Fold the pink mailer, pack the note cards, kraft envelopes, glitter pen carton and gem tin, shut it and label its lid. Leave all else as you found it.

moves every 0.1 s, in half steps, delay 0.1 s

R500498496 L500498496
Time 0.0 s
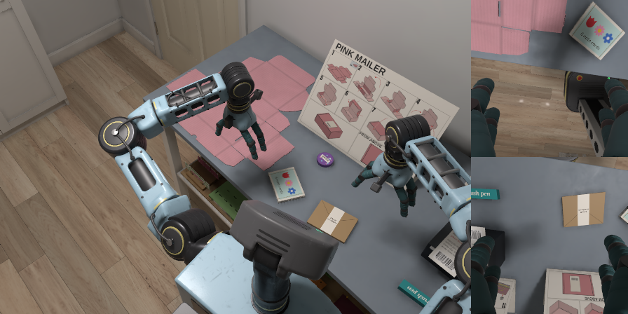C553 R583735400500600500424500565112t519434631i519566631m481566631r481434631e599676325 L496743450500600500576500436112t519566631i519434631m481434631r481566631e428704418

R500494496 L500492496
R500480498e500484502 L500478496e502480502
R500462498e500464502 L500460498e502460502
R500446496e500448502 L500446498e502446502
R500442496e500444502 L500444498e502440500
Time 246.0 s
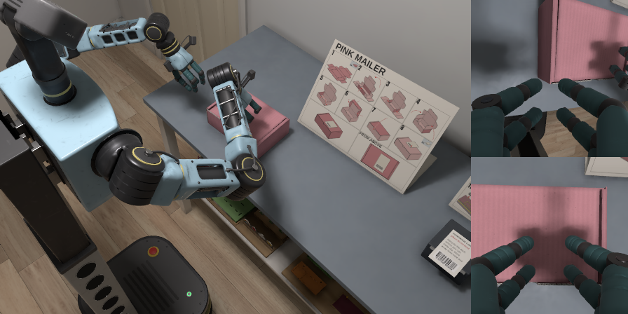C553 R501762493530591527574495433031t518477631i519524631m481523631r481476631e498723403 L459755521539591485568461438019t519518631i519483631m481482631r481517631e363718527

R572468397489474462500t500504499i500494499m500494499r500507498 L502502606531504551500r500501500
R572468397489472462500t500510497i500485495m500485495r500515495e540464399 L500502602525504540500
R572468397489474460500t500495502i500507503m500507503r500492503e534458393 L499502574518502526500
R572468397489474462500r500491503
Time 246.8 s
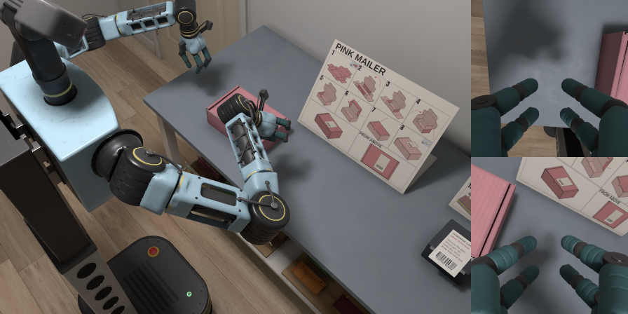C553 R527751459557576531580457459026t518479631i519521631m481520631r481480631e508710365 L459756544505600505572500431024t519520631i519480631m481480631r481520631e381712529

hold
R502498496 L498500502
hold
hold
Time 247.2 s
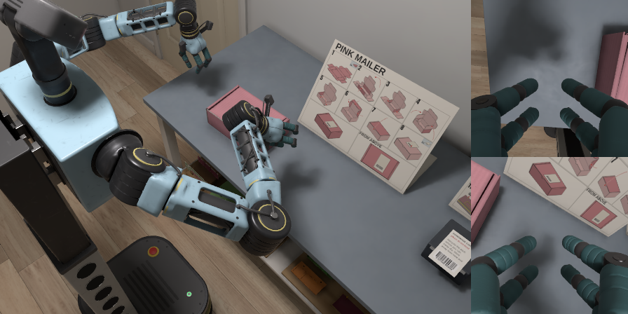C553 R529750456558575531580454461026t518479631i519521631m481521631r481479631e508709363 L459757544505600505572500431024t519520631i519480631m481480631r481520631e381712529

hold
B500499500
B502491500
B506477501
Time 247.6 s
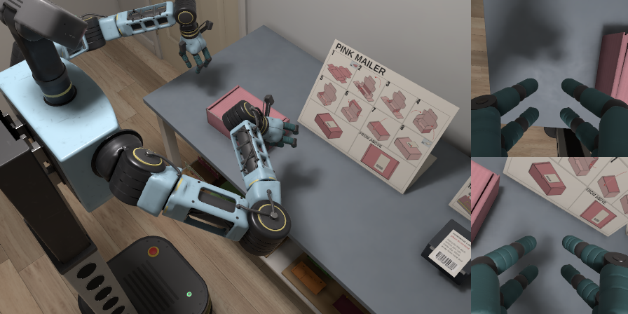C553 R529750456558575531580454461026t518479631i519521631m481521631r481479631e508709363 L459757544505600505572500431024t519520631i519480631m481480631r481520631e381712529

B511463501
B514453501
B514449500
B512453501
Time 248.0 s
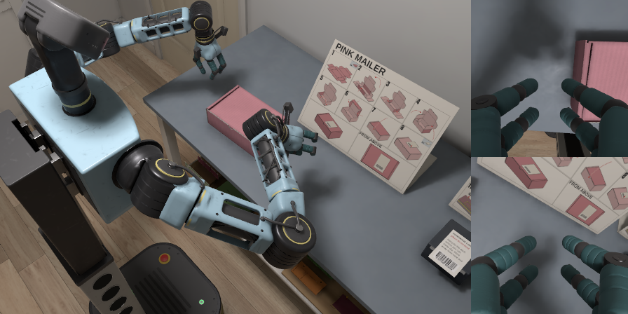C553 R545750446558575531580454461026t518479631i519521631m481521631r481479631e521709355 L475757534505600505572500431024t519520631i519480631m481480631r481520631e395712520

B510464501
B506479500
hold
hold
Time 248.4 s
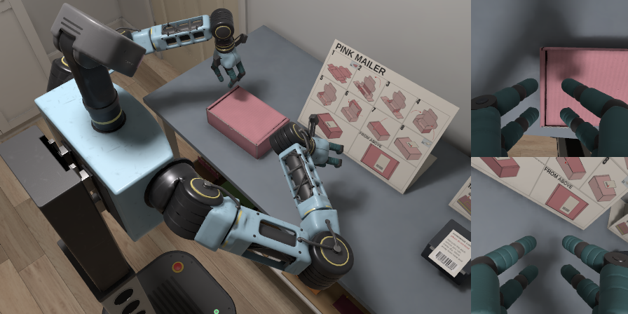C553 R557750438558575531580455461026t518479631i519521631m481521631r481479631e536710346 L487756526504600506572501431024t519520631i519480631m481480631r481520631e408712511

hold
hold
hold
hold
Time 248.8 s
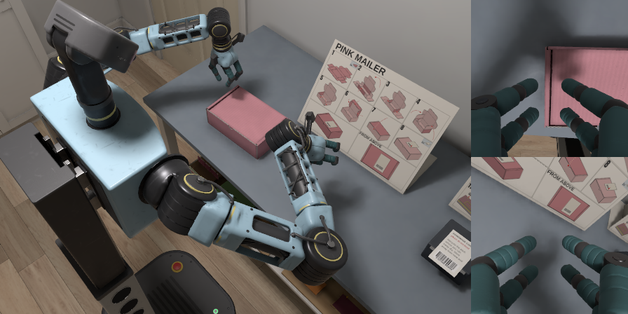C553 R556750439558575531580454461026t518479631i519521631m481521631r481479631e535709346 L485757527505600505572500431024t519520631i519480631m481480631r481520631e408712511

hold
hold
R510458488
R526418474
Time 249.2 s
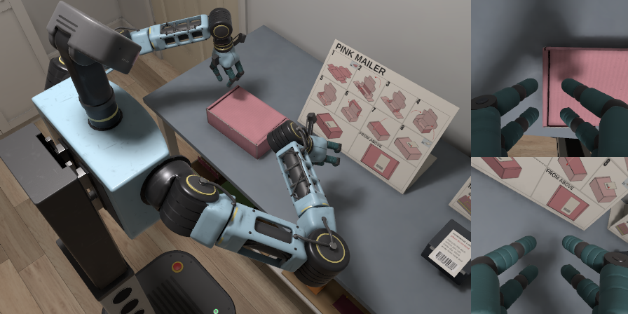C553 R556750439558575531580454461026t518479631i519521631m481521631r481479631e535709346 L486757527505600505572500431024t519520631i519480631m481480631r481520631e408712511

R543388461
R549382451
R555398433
R561422415
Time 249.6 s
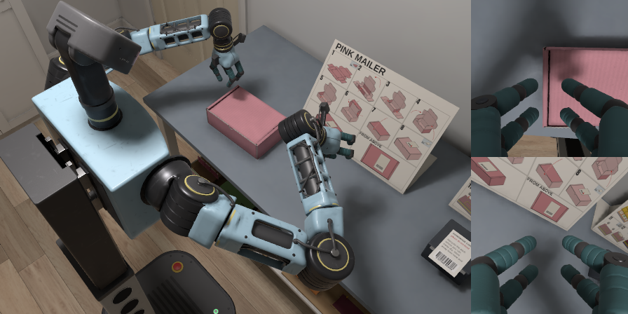C553 R563733433558575531580455461026t518479631i519521631m481521631r481479631e536703341 L486757527505600505572500431024t519520631i519480631m481480631r481520631e408712511

R566456397
R568486385
R566508379500498496500
R564520377502492492500
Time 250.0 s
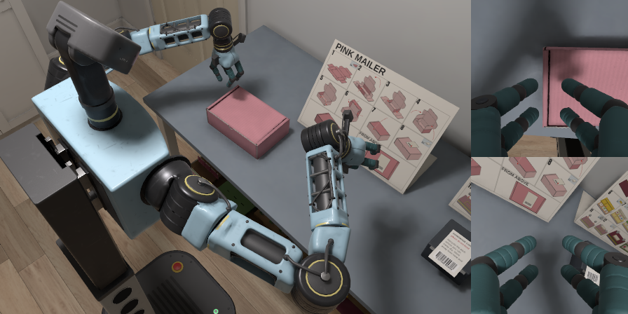C553 R574726416558575531580455461026t518479631i519521631m481521631r481479631e531693326 L486757527505600505572500431024t519520631i519480631m481480631r481520631e408712511

R564528377506478480500e411404407
R564532377513462466500e403404420
R566540379515452458500e413424439
R564550381517448454500
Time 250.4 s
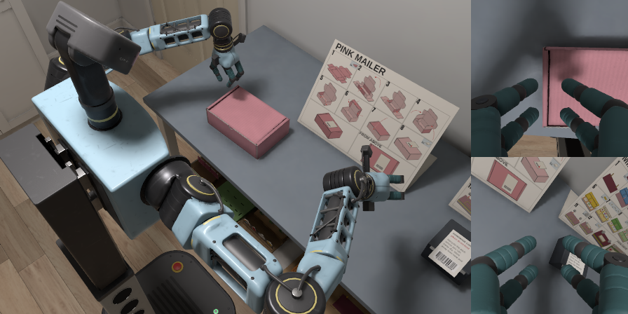C553 R585731397562566542579446469026t518479631i519521631m481521631r481479631e518678310 L486757527505600505572500431024t519520631i519480631m481480631r481520631e408712511

R562568389517446452500
R558588401515444454500
R551608421511446454500
R549618435503454452500
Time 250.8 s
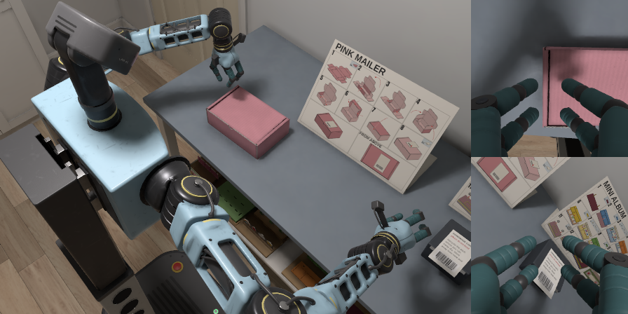C553 R597742380561545566569429485026t518479631i519521631m481521631r481479631e509678304 L486756527505600505572500431024t519520631i519480631m481480631r481520631e408712511

R551616443491472446500
R555608443477490438500
R557600443467506433500e585530589
R555594445465512433500e569552587
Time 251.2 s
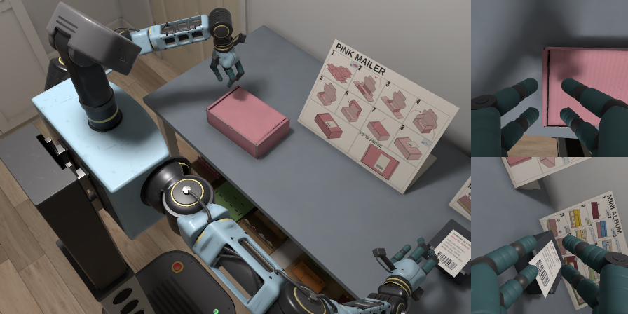C553 R607762370561529574542409501026t518479631i519521631m481521631r481479631e523690315 L486756527505600505572500431024t519520631i519480631m481480631r481520631e408712511

R543582455469514445500
R527572464477512460500
R512548476486508476500
hold
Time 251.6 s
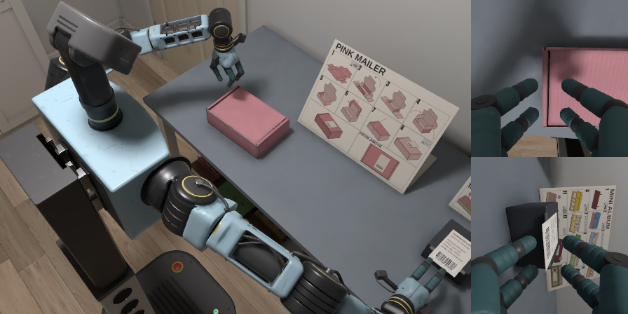C553 R614773364571521567516402513026t518479631i519521631m481521631r481479631e529699325 L486756527505600505572500431024t519520631i519480631m481480631r481520631e408712511

hold
hold
hold
hold
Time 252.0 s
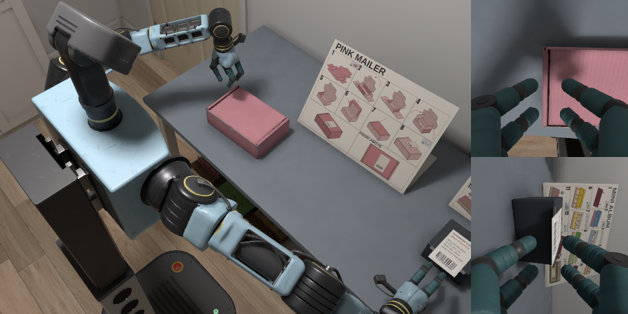C553 R614775363572521566515402514026t518479631i519521631m481521631r481479631e530700326 L486756527505600505572500431024t519520631i519480631m481480631r481520631e408712511

hold
hold
R494498502
hold
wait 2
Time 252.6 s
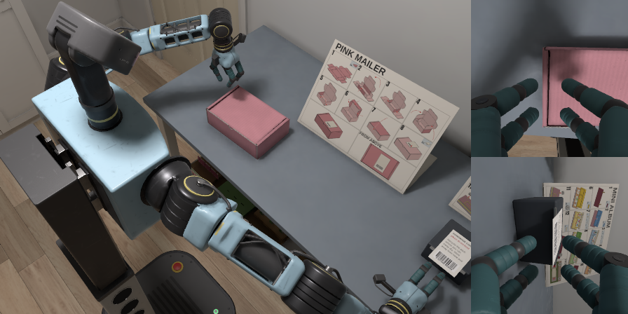C553 R613775363573521566515402514026t518479631i519521631m481521631r481479631e529700326 L486756527505600505572500431024t519520631i519480631m481480631r481520631e408712511

R510498512t500501500i500499500m500499500r500501500
R522498522
R531498533
R535500535
R533498533
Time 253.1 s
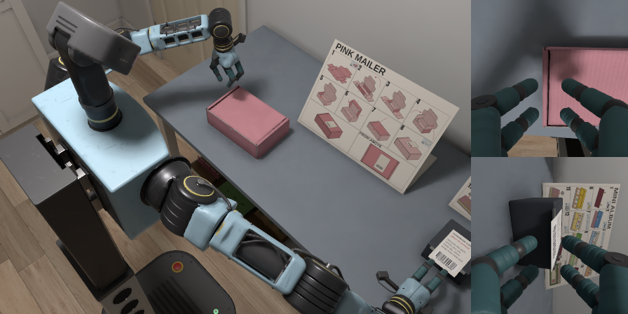C553 R616775366572521566515402514025t518480631i519520631m481520631r481480631e531702328 L486756527505600505572500431024t519520631i519480631m481480631r481520631e408712511

R530498530500502500500
R520496520
hold
R502496504
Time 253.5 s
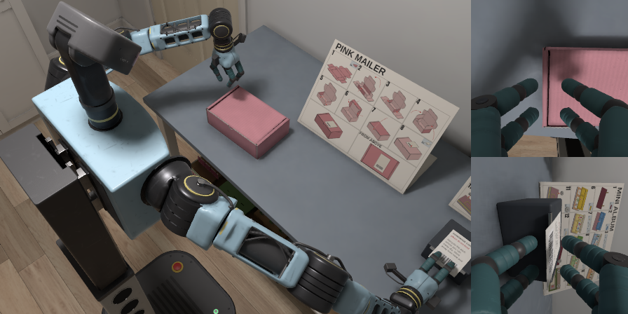C553 R622775371573521566516402514024t518480631i519520631m481520631r481480631e532705333 L486756527505600505572500431024t519520631i519480631m481480631r481520631e408712511

Rt500505500i500495500m500495500r500505500
hold
Rt500506500m500495500r500505500
Rt500506500i500495500m500495500r500505500
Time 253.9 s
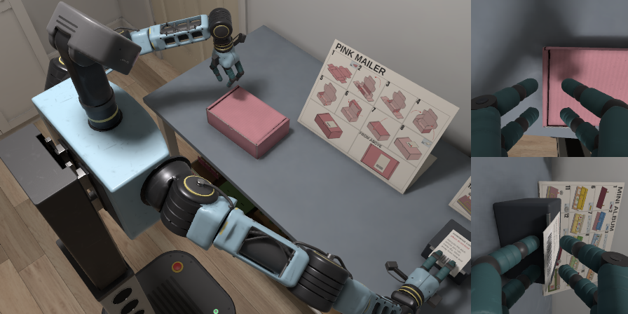C553 R622775371573521565516402514018t518483631i519517631m481517631r481483631e532705333 L486756527505600505572500431024t519520631i519480631m481480631r481520631e408712511

Rt500505500i500495500m500495500r500505500
Rt500506500i500495500m500495500r500505500
Rt500506500i500495500m500495500r500505500
Rt500506500i500495500m500495500r500505500
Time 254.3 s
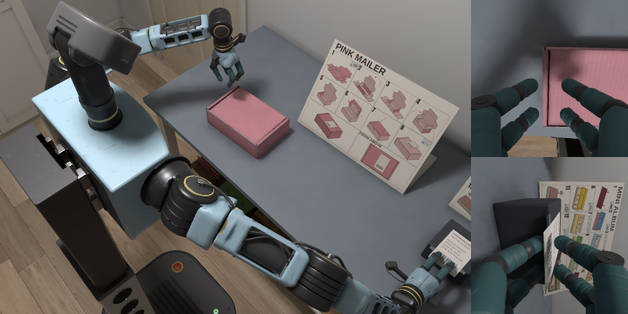C553 R622775371573521565516402514006t518490631i519512631m481511631r481488631e532705333 L486756527505600505572500431024t519520631i519480631m481480631r481520631e408712511

Ri500495500m500495500r500505500
Ri500495500m500495500r500505500
Rt500503498i500496498m500496498r500503498
Rt500507496i500492496m500491495r500507496
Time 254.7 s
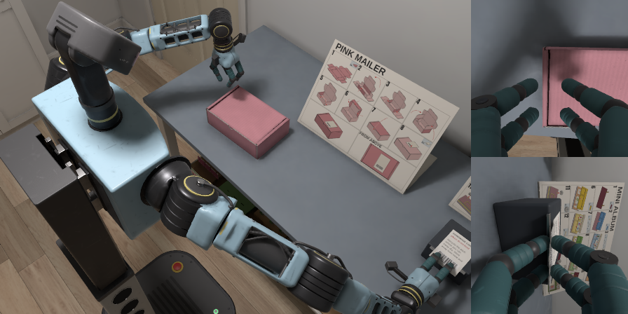C553 R622775371573521565516402514000t518494632i519509632m481508632r481493631e532705333 L486756527505600505572500431024t519520631i519480631m481480631r481520631e408712511

Rt500510495i500488494m500487493r500512494
Ri500488494m500488494
hold
R492486494t500508496r500510495
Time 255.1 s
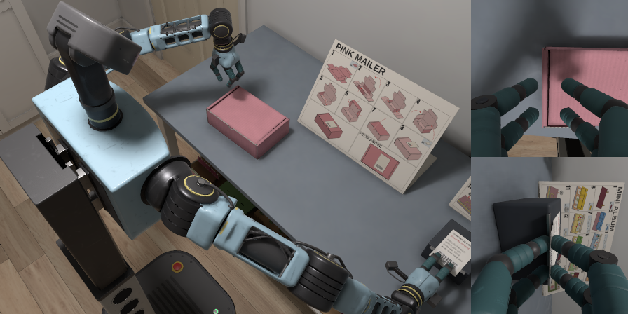C553 R622775371573521565516402514000t518495631i519508631m481507631r481494630e532705333 L486756527505600505572500431024t519520631i519480631m481480631r481520631e408712511

R484462488
R478438484
R478420486
R484412490
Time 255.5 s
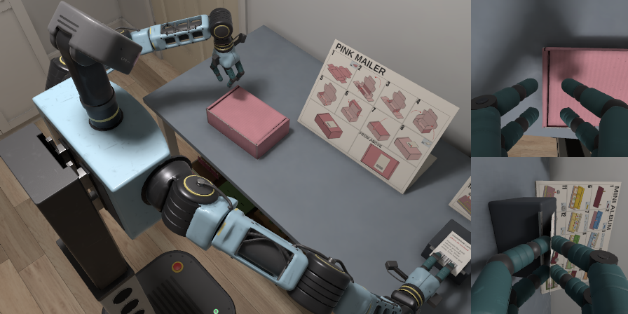C553 R621771370573521565516402514000t518496630i519507631m481506631r481494630e531700328 L486757527505600505572500431024t519520631i519480631m481480631r481520631e408712511

R488410494
R474416508
R444426529500498500500
R413440555
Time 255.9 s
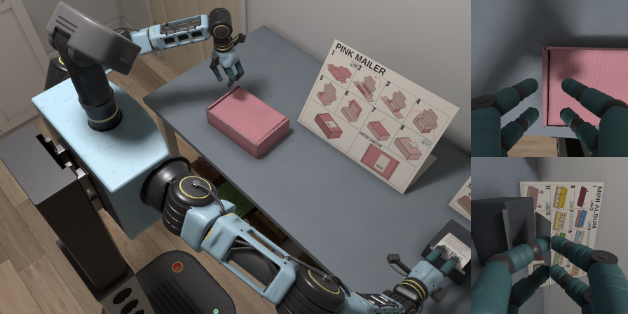C553 R619757369573521565516402514000t518496630i519507631m481506631r481494630e526691318 L486757527505600505572500431024t519520631i519480631m481480631r481520631e408712511

R397458576498496502500
R391474590
R390486596498494502500
R390492598498496502500
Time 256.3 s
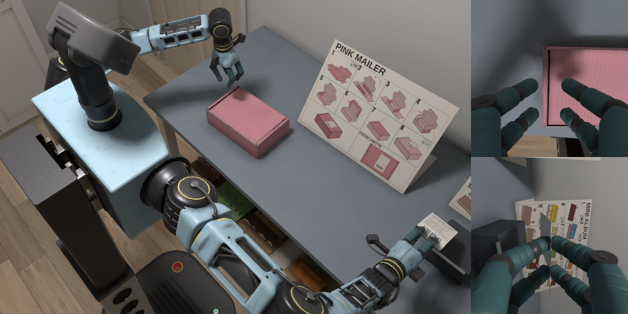C553 R604750379573523565517403515000t518496630i519507631m481506631r481494630e518686309 L486756527505600505572500431024t519520631i519480631m481480631r481520631e408712511

R390494598498496502500
R388494596496496504500
R388494596
R390492596496496504500
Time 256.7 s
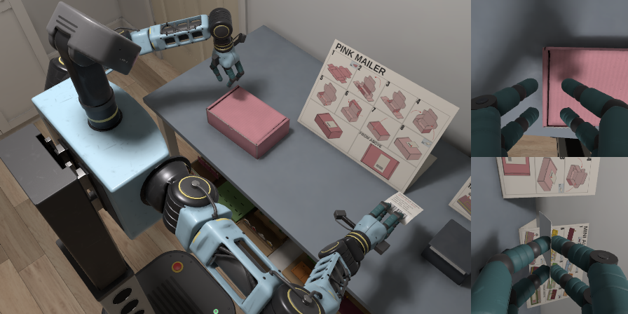C553 R587749395571524566518403516000t518496630i519507631m481506631r481494630e517686309 L486756527505600505572500431024t519520631i519480631m481480631r481520631e408712511

R392494596
R392494594
R392494594496496502500
R392492594e555530565
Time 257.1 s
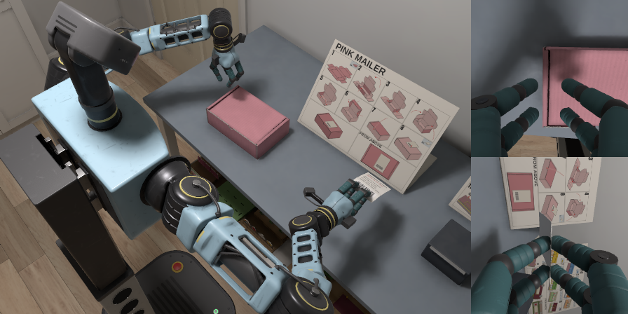C553 R570748411570526566519404518000t518496630i519507631m481506631r481494630e521688313 L486756527505600505572500431024t519520631i519480631m481480631r481520631e408712511

R390492594496496504500e559532583
R392494594e562536603
R394496596496496504500e558540617
R398498600e554544633
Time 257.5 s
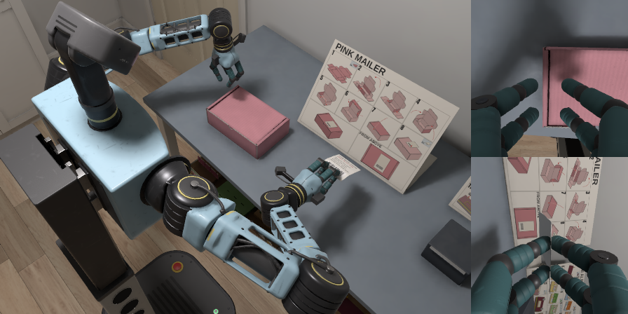C553 R553747426569528567520404520000t518496630i519507631m481506631r481494630e531694325 L486756527505600505572500431024t519520631i519480631m481480631r481520631e408712511

R400500602498498504500
R404504606498498504500t500506497i500488494m500488494
R408506609498498504500
R408508611496496502500
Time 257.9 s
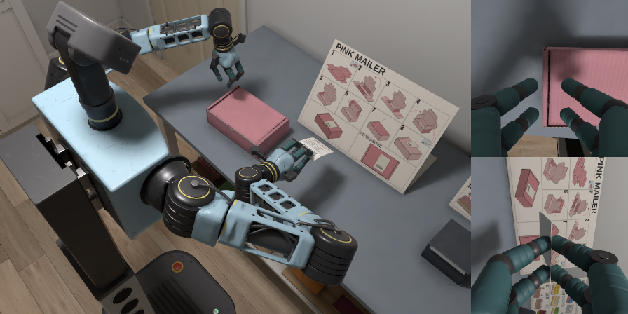C553 R535747445567531567522405522000t518496630i519507631m481506631r481494630e539704353 L486757527505600505572500431024t519520631i519480631m481480631r481520631e408712511

R410508613498496502500e472574630
R410508613498496502500e450592613
R410510611498498504500e432602599
R412510611498498504500e417602591
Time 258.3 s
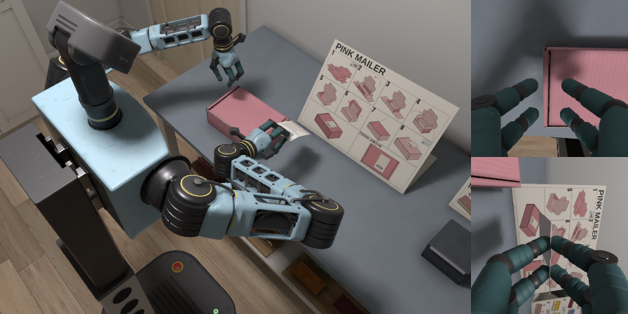C553 R523749462566533567522405524000t518495630i519507631m481506630r481494630e535713369 L486757527505600505572500431024t519520631i519480631m481480631r481520631e408712511

R414510611498496504500e403596584
R416510607e393588576
R420510601e385578568
R431508587500498502500e389562556
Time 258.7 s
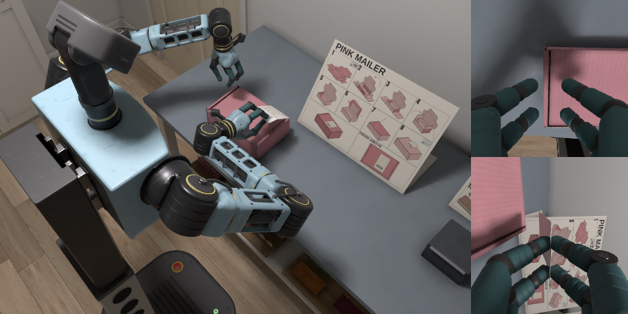C553 R509750481565535567524406526000t518495630i519507631m481506630r481494630e521729384 L486757527505600505572500431024t519520631i519480631m481480631r481520631e408712511

R447506569e405546542
R463506545e434528527
R482504524e462514513
hold
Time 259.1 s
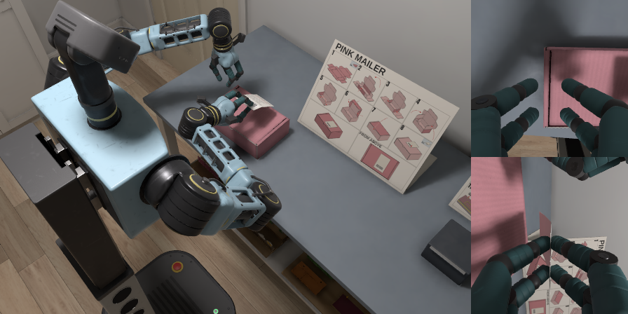C553 R499752493565536567525407526000t518495630i519507631m481506630r481494630e505737392 L485757527505600505572500431024t519520631i519480631m481480631r481520631e408712511

hold
R500498498
hold
hold
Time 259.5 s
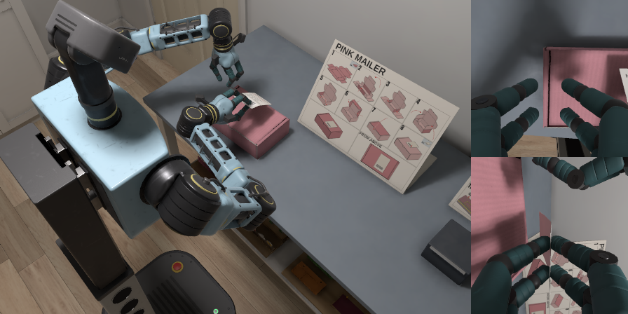C553 R498752495564536568525407526000t518495630i519507631m481506630r481494630e503738393 L486757527505600505572500431024t519520631i519480631m481480631r481520631e408711511

hold
R502498496
R504498494
hold
hold
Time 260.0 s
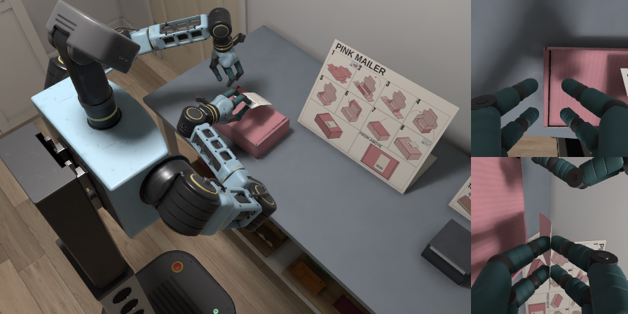C553 R498752495564536568525407526000t518495630i519507631m481506630r481494630e503738393 L486757527505600505572500431024t519520631i519480631m481480631r481520631e408711511

hold
hold
R500522498498502502500e484512498 L536496477
R500542500494504504500e468520493 L573498453500502500500
R500552498494504506500e458526489 L595504428
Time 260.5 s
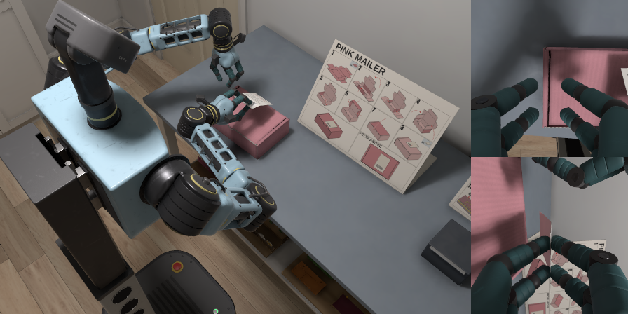C553 R498753495564536568525407526000t518495630i519507631m481506630r481494630e503738392 L487757527505600505572500431024t519520631i519480631m481480631r481520631e409712511

R500548496494502506500e460526485 L599514414500504500500
R494544490496502506500e468522485 L592524403
R488540488496500504500 L580532405
R486536486 L553550427
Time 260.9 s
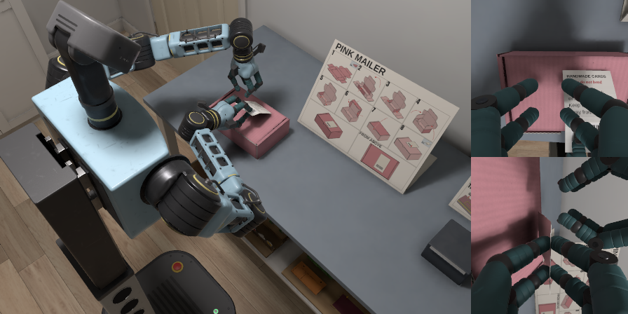C553 R498761495564540565528409529000t518495630i519507631m481506630r481494630e497742390 L502759514504600505571500430024t519520631i519480631m481480631r481520631e424712505

R488532486 L527564456
R492522490 L508562480
L498550492
L496534494
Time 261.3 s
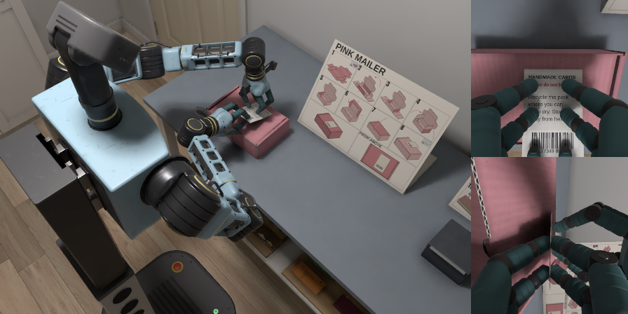C553 R496766493564542565529409530000t518495630i519507631m481506630r481494630e495744388 L509768505504600505571500430024t519520631i519480631m481480631r481520631e430716500

L496524496
L496520496
L496522496
hold
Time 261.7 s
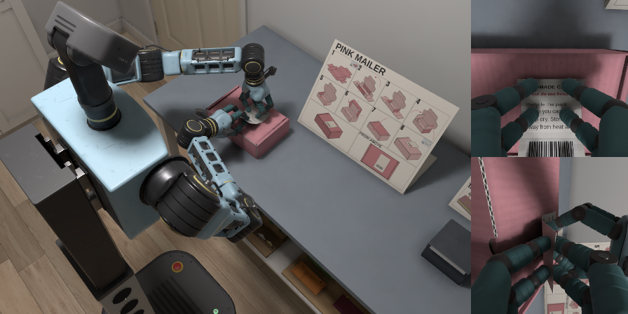C553 R496767492564542565529409530000t518495630i519507631m481506630r481494630e495744388 L509771505505600505571500430024t519520631i519480631m481480631r481519630e430717499

hold
hold
R500500500500500500500 Lr500502502
hold
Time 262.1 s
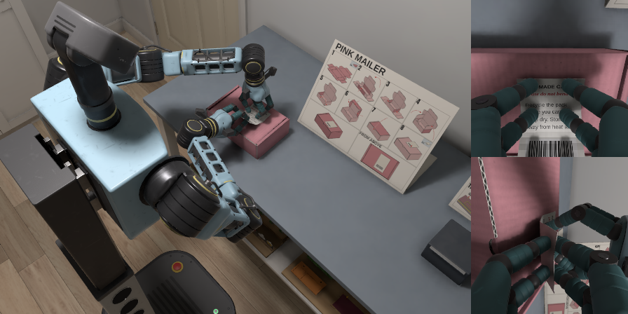C553 R496767492564542564529409530000t518495631i519507631m481506631r481494630e494744388 L509772505505600504571500430024t519520631i519480631m481480630r481519630e430717499

hold
Lr500503502
Lm500501501
Rt500504499i500492496m500492496r500507497
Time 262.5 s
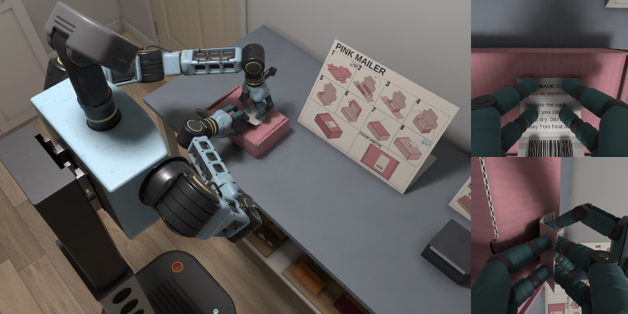C553 R496768492564542564530409531000t518495631i519508631m481506631r481494630e494744388 L509772505505600504571500430024t519520631i519480631m481479631r481519630e430717499

Rt500501499i500498499m500498499r500502499
Rt500498500i500502500m500502500r500498500 Lr500504503
Rt500497500i500503500m500504500r500497500 Lm500501502
Rt500494500i500507500m500507500r500495500
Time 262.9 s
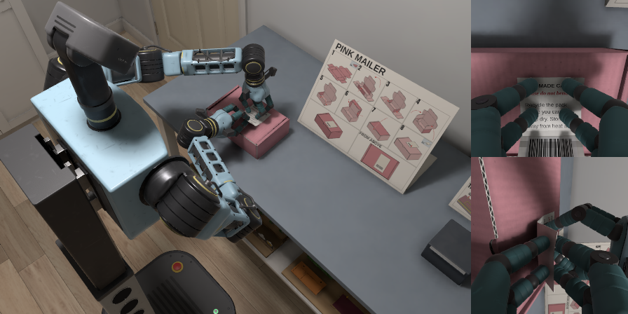C553 R496768493564542564529409531000t518492631i519509631m481507631r481491631e494744388 L509772505504600504571500430024t519520631i519480631m481480631r481519630e430717499

Rt500487499i500513500m500514500r500487499 Lr500505502
Rt500487498i500511500r500487498
Rt500489498r500489498
Rr500493498
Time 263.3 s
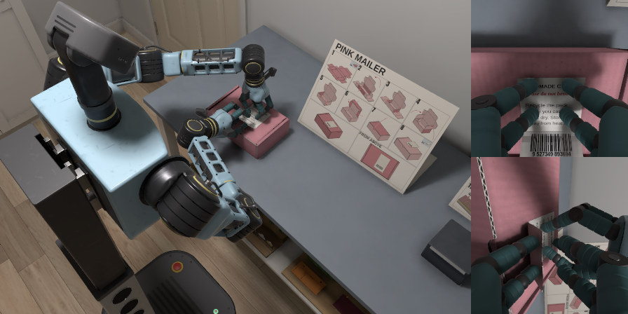C553 R496767493564542565529409530024t518479631i519519631m481518631r481478631e494744388 L509772505504600504571500430024t519520631i519480631m481480632r481519631e430717499

R500500498t500495499r500494499 Lr500505501
Rt500508499i500486496m500487496r500513498
Rt500520495i500471488m500472488r500530491
Rt500529489i500461477m500462478r500542480 Lm500499500
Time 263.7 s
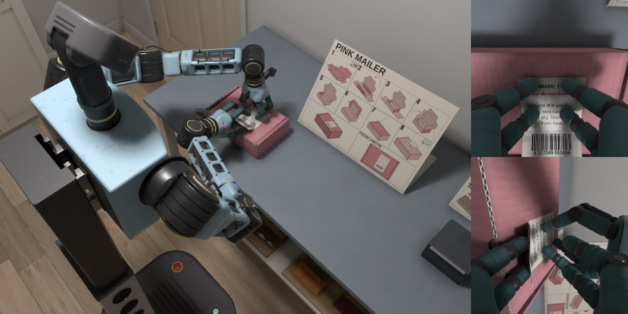C553 R496767492564542565529409530030t518473630i519520631m481520630r481472630e495744388 L509772505504600504571500430024t519520631i519480631m481481632r481520631e430717499

Rt500522491i500473483m500473484r500534483
Rt500515495i500488495m500489496r500525489 Li500499500
Rt500507499i500499501m500500502r500514496 L498516498
Rt500502501i500504504m500505505r500507499 Lm500499501r500505502
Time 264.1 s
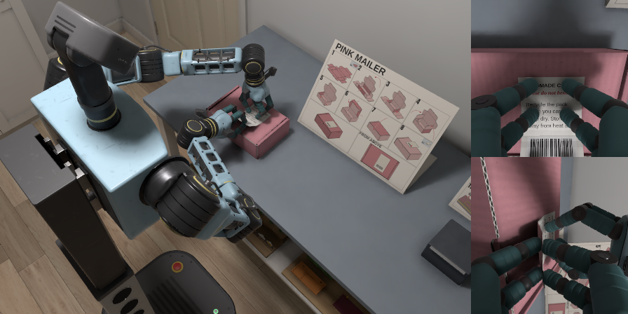C553 R496768492564542564530409530000t518486627i519499623m481499622r481487628e494744388 L509772505505600504571500430024t519520631i519480631m481480631r481520631e430717499

Rt500499501i500505503m500506504r500502500
Rt500497501i500506502m500506502r500499500
Rt500497501i500506502m500507502r500498500
Rt500497501i500507503m500507502r500498500 Lm500498501
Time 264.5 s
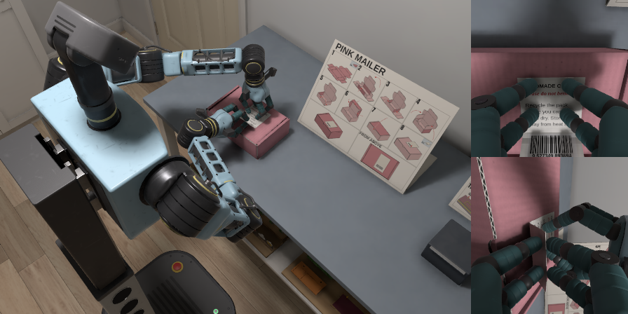C553 R496768493564542564529409530006t518483630i519506627m481506628r481484630e495744388 L509772505504600504571500430024t519520631i519480631m481480631r481520631e430717498

Ri500506502m500506502r500498500
Rt500498500i500505502 Lr500506502
Rm500503501r500499500
Rt500499500
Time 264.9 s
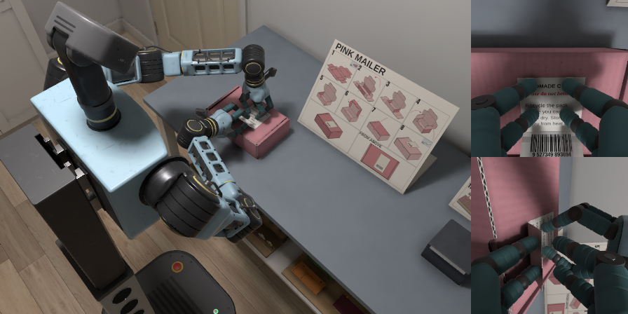C553 R496767492564542565529409530015t518481631i519512630m481512630r481481630e495744388 L509772505504600504571500430024t519520631i519480631m481480631r481520631e430717498

Ri500502501m500502501
Rr500499500
hold
Lm500498502r500506503
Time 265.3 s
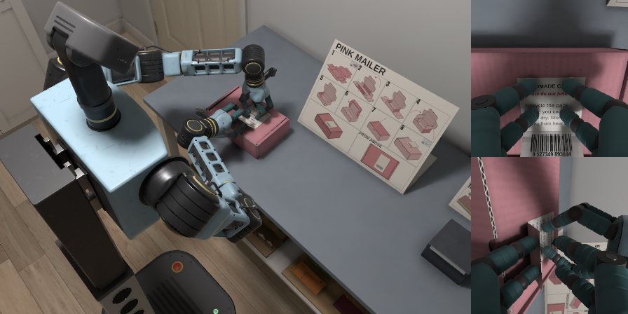C553 R496767492564542565529409530018t518480631i519514631m481514631r481480631e495744388 L509772505505600504571500430024t519520631i519480631m481480631r481520631e430717498

Rm500501500
hold
R500502500 Lm500497501
R500502502 Lr500507502
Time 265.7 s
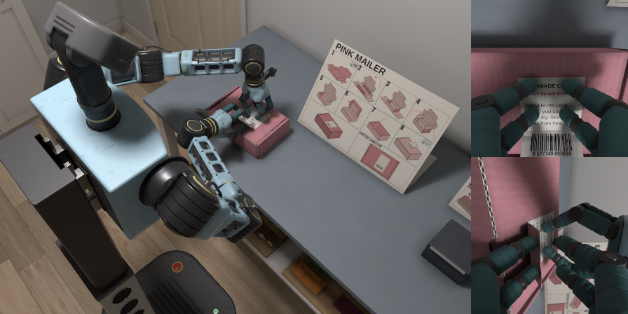C553 R496767492564542564529409530018t518480631i519514631m481515631r481480631e494744388 L509772505505600504571500430024t519520631i519480631m481480631r481519631e430717498

hold
hold
hold
Lr500508502
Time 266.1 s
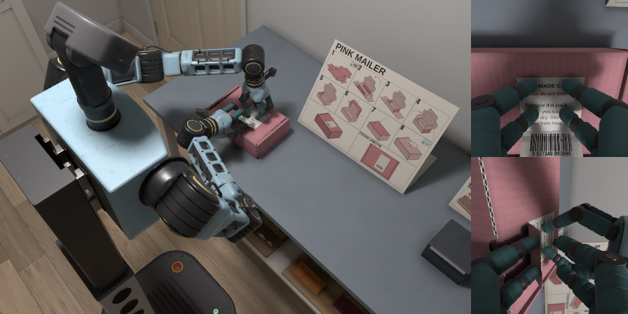C553 R496767492564542564529409530018t518480630i519514631m481515631r481480630e494744388 L509772505505600504571500430024t519520631i519480631m481480631r481519631e430717498

hold
hold
R500498498500484500500
R498496494500470500500 Lr500508502
